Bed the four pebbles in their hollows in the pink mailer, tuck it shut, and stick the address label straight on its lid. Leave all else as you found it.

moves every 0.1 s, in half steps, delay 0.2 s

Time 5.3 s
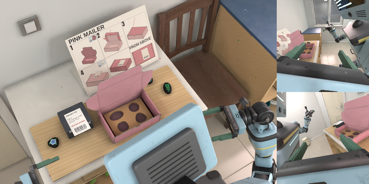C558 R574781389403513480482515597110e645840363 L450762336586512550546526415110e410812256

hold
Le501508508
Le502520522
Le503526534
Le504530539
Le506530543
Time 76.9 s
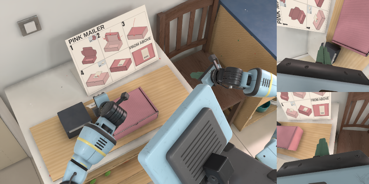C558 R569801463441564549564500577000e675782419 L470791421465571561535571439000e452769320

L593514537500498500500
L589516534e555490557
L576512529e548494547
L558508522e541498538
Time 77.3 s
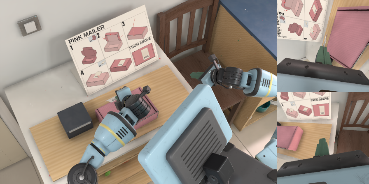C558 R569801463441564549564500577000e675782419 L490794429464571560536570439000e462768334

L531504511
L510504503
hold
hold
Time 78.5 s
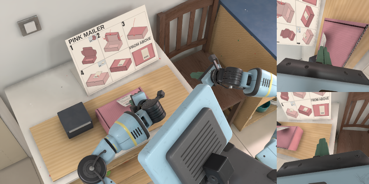C558 R569801463441564549563500577000e676782419 L503805428463571560538571440000e469772341

L507530487
L505524488
L505520492
hold
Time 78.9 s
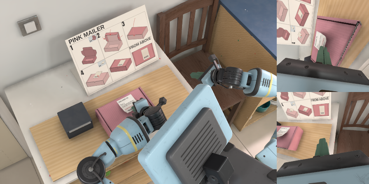C558 R569801463441564549563500577000e676782419 L505812425463571560538570440000e468775341

hold
L500500500
hold
hold
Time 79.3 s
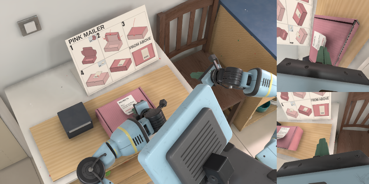C558 R569801463441564549563500577000e676782419 L505813425463571560538570440000e468776341

R486502495500492500500 L500500500500500502516
R471504489500484500500
R453508484500474502500 L502500500500500500500
R442510478502466504500 L502498498500500500509
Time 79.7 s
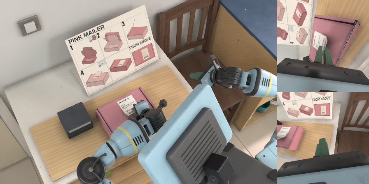C558 R567801462439564546560500580000e675782419 L505813425462571560537571440014e468776341

R430512473502458504500 L507496491
R423512469502452504500e455506526 L510494483
R417512466502450504500e449502527 L514494477
R417514464502450504500 L517496473
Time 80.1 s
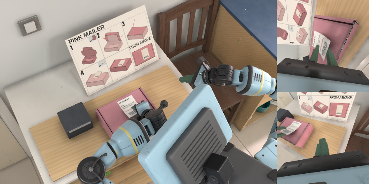C558 R554803457428563529537500593000e669783423 L506813423462571560537571440025e468776341

R419514464500450504500 L517496471
R421516464499448506500 L514496475500500500495
R421514466499448506500 L509480487
R425514467500452504500 L500468502500500498492
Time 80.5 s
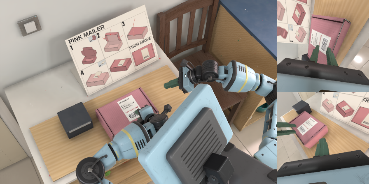C558 R537806450421561500500501600000e656785429 L509812418462571560537571440025e467775340

R433512468502456504500 L486480523
R444512473502462504500 L474500540500500500496
R458508480500472504500 L469512549
R469506487500480502500 L469514549500500500494
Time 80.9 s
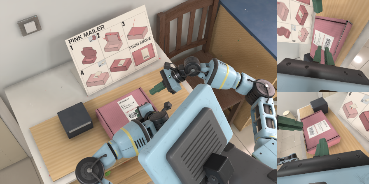C558 R521809443424558472466500594000e638791434 L508808420463571560538571440006e467773340

R485504493 L472516544
R494500497500496500500 L477514536
L486508521
hold
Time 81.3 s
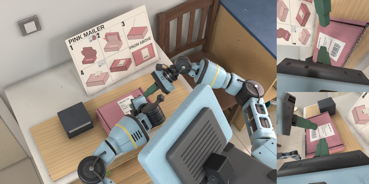C558 R516810440427557463455500589000e627793434 L502811430463571560538570440000e469775342

hold
hold
R500518496 L497510506
R501534494 L495522512
R501542494 L495528514
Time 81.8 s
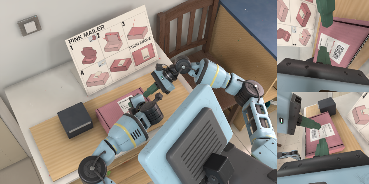C558 R516810440427557462454500589000e627793434 L501811432463571560537571440000e469776342

R503538494 L495526510
R503532494 L495522506
R500526498 L498516502
R500524500e502502500 L500510500
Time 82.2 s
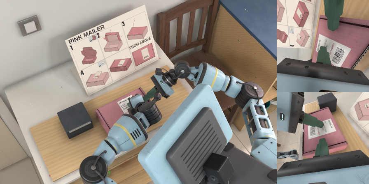C558 R516818439427557462454500589000e628797434 L500816434463571560537571440000e470779343

hold
hold
hold
L490506517
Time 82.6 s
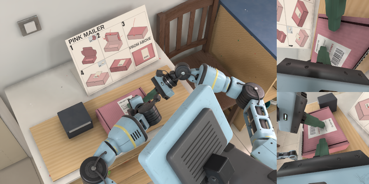C558 R516819439426556463454499589000e629797434 L499818434462570561537571440000e470780343

L481506532
L472508544
L470508543
L463510527
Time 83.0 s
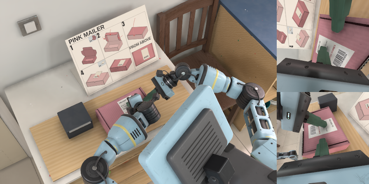C558 R516819438426556462454499589000e629798434 L498818437463570560537571440000e471780344

L457510504
L465510483
L485510468
L504510458
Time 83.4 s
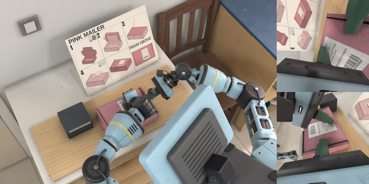C558 R516819439426555462454499589000e629798434 L493818441464571561537571440000e471781344

L516510455
L524510454e489492489
L528510454
L528510454
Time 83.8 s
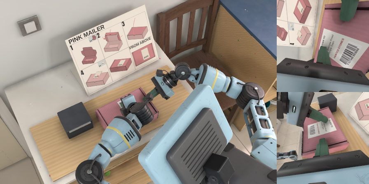C558 R516819439426555462454499589000e629797434 L493818433463570561537572441000e465780339

L530510459
L535508471
L540508486
L546508502
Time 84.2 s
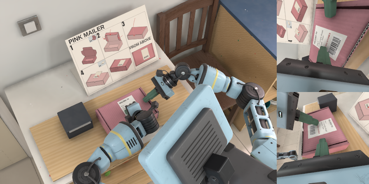C558 R516819439426555462454499589000e629797434 L497818425462569561537572441000e464779338

L548508519
L541508530
L531506539
L508506543
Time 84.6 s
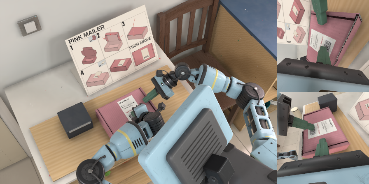C558 R516819438426556462454499589000e629797434 L505818425462570560537571441000e468779341

L490506545
L474506546
L469508547
L469508547
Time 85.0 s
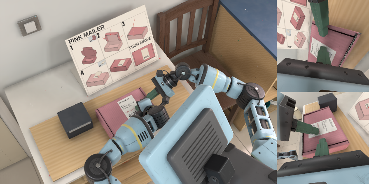C558 R516819438426556462454499589000e629797434 L508818432463571560537571440000e473779346

L469508547
L469508547
L472508544
L479510530
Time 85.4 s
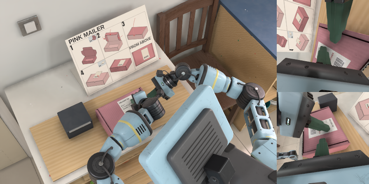C558 R516819438426556462454499589000e629797434 L503818441463571560537570440000e476780348

hold
hold
hold
R500506502 L493492507
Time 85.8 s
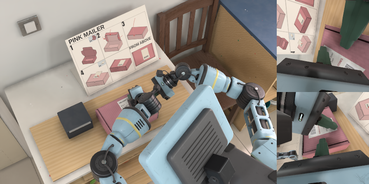C558 R516819438426556462454499589000e629797434 L499818446463571560537571440000e478780349

R502486504501500494514 L493472505500500500513
R513460509 L499450494
R529436513500500500526 L508436475500500500530
R544430518 L511430465
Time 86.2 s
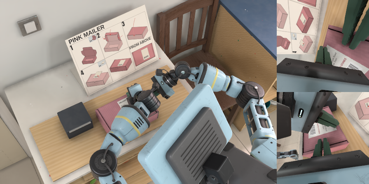C558 R516817439427557462454500589013e629796434 L498814447463571560538570440009e478779349

R550432523500500500522 L511434463500500500522
R550434525 L508434463
R548434523500500500514 L508436463500500500514
R540446520 L507444467
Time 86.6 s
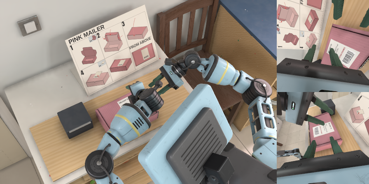C558 R527800444427557463455500589050e636789434 L501798438463571560537571440049e474770345

R531458515 L506458474
R517480508 L503478486
hold
L500500500
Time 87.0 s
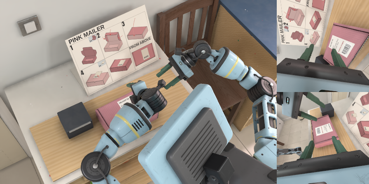C558 R534791447427557463455500589060e639786434 L502789433463571560537571440060e473765343

hold
hold
R500500500
hold
